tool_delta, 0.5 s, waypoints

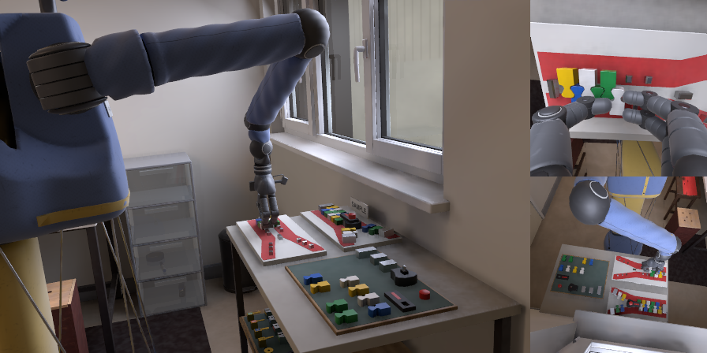R -31 497 1531, 0 100 0, 25 0 -97, 16, tips 0 -22 159, 15 15 161, -15 17 160. Camera 537, -2 21 98, 100 7 0

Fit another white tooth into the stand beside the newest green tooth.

R500500501500500500503t500498500i500502500m500502500
